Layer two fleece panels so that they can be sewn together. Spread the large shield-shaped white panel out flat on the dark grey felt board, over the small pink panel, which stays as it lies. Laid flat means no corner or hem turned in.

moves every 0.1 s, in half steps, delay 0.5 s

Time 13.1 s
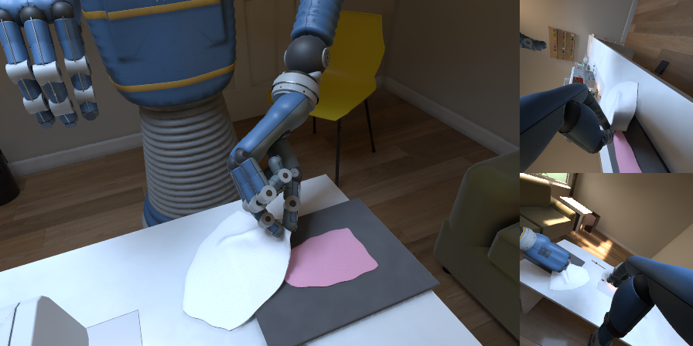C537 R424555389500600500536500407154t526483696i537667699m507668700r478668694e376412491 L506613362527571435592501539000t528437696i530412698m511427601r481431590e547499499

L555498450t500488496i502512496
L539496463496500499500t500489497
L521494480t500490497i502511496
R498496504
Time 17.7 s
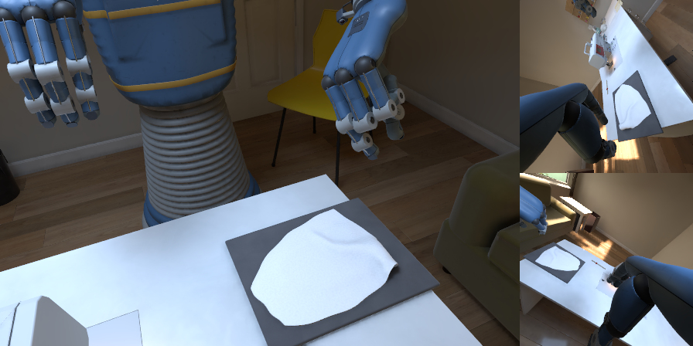C537 R424555389500600500536500407154t526483696i537667699m507668700r478668694e377412491 L549583381537584461572501570028t526463697i527387700m511430620r482436606e573486526

L429550437489514491500t500497500i500503500e448556429
L431550439489514493500t500497500e450564435
L431548441487514492500t500500501i500502499e447566437
L431548443485514492500t500495499i500507498m500500497r500499497
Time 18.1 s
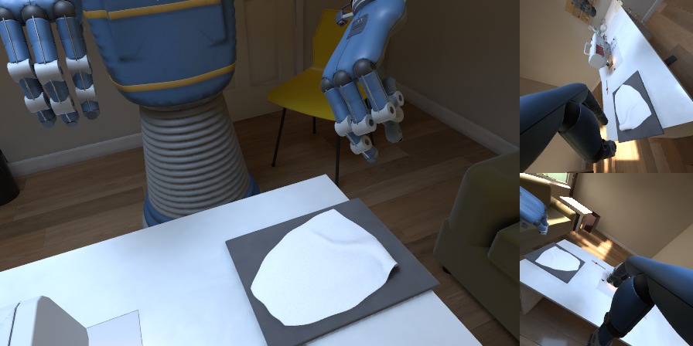C537 R424555389500600500536500407154t526483696i537667699m507668700r478668694e377412491 L549584380537584461572501569028t526462698i527388700m511430620r482436606e572486525

L428550445485514492500t499500500i500501500m500501500r499500500
L430554445485514492500t500495499i500504500m500500498r500500498
L432556445487514492500t501493499i501507499m500501495r500500495
L434558447487514492500t500499500i499500500m500499501r500500501
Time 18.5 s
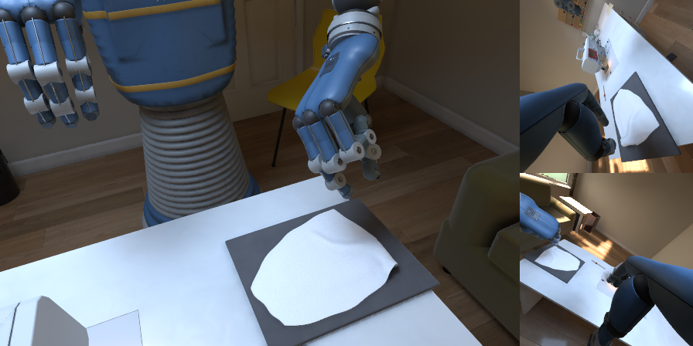C537 R424555389500600500536500407154t526483696i537667699m507668700r478668694e377412491 L536595366537580453578500562020t527457698i528393700m511430620r482436606e563494514

L436556450485514492500t500503501i499495501m500500503r500500503
L446550463487512494500m500500504
L461540477489510495500m500500502
L479522493
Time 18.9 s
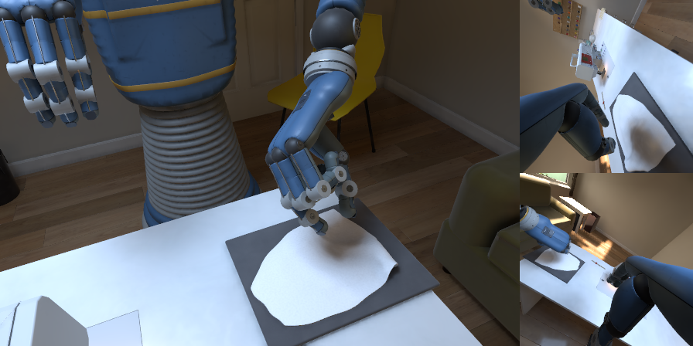C537 R424555389500600500536500407154t526483696i537667699m507668700r478668694e377412491 L524605354536575444583501556015t526454697i528397699m511430618r481435605e554503504

Lt500501500
hold
hold
L495496507498500500500
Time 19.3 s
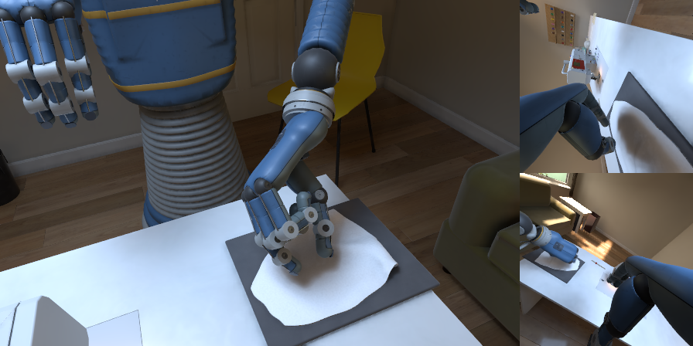C537 R424555389500600500536500407154t526483696i537667699m507668700r478668694e377412491 L514614345535570438587500549016t527455698i528395700m511430619r482435606e543520497

hold
L495494507
hold
hold
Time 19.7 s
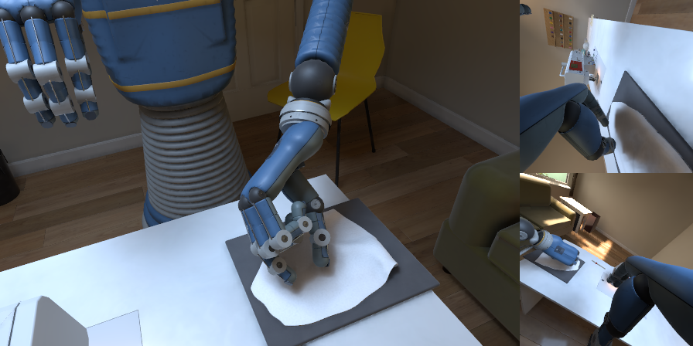C537 R424555389500600500536500407154t526483696i537667699m507668700r478668694e377411491 L512617343534568435588500547018t526456698i528394700m511430620r482435606e541525497

L497504508
L497516508498498500500
L497524510
L497522508
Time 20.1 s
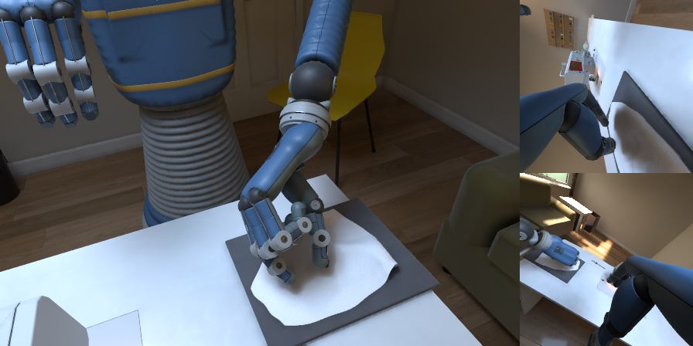C537 R424555389500600500536500407154t526483696i537667699m507668700r478668694e377412491 L512618343534568435588501547018t526456698i528394700m511430620r482435606e541526497

L497514508498500500500
L493510507
L487502506
L478502501
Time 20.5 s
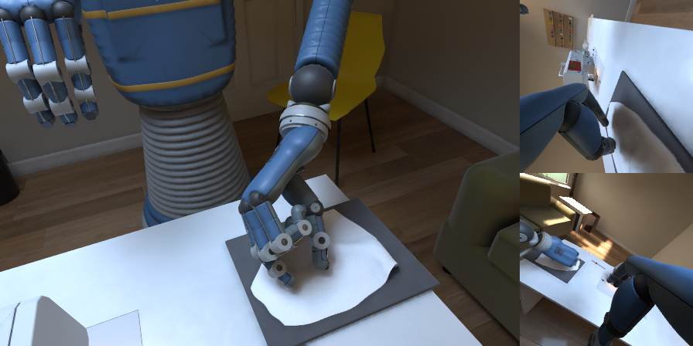C537 R424555389500600500536500407154t526483696i537667699m507668700r478668694e377412491 L512620343534568435588501547018t526456698i528394700m511430620r482435606e541527497

L466502496
L459502493t502499500
L455502492
L454500494t503499500
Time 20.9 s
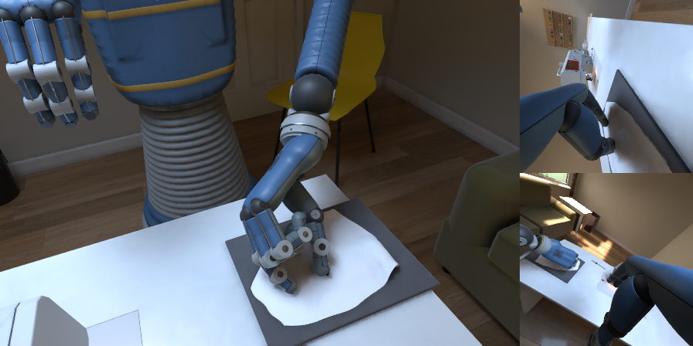C537 R424555389500600500536500407154t526483696i537667699m507668700r478668694e377412491 L512623343535567434588501547018t525456698i528394700m511430620r482435606e540530497

L460500497
L468500500
Lt504498500i500497500
L487498510i500497501e490528501
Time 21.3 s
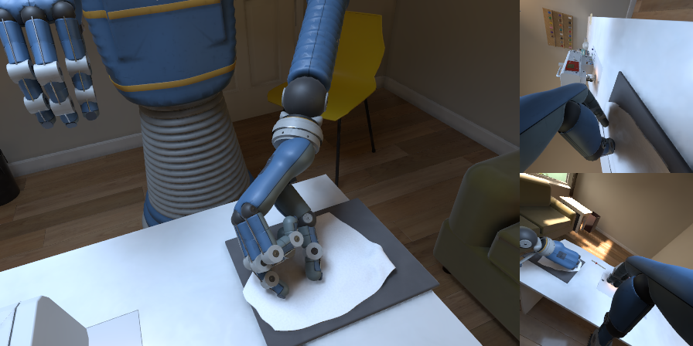C537 R424555389500600500536500407154t526483696i537667699m507668700r478668694e377412491 L508623340535567434588502548018t525457698i528396700m511430620r482435606e536531495

L490486513
L494470515
L509450523i499499500
L530438536i499501499
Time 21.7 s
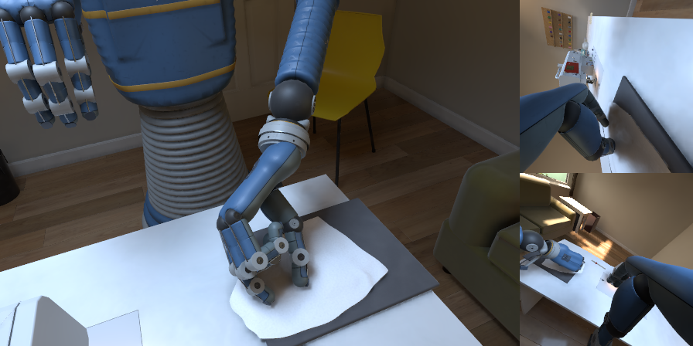C537 R424555389500600500536500407154t526483696i537667699m507668700r478668694e377412491 L502623337535567434588501548018t525457698i528395700m511430620r482435606e531531492

L548444552t499501500i500501499
L555458563t498501500i500501500
L554476565
Re506510483 L545486560e538458521
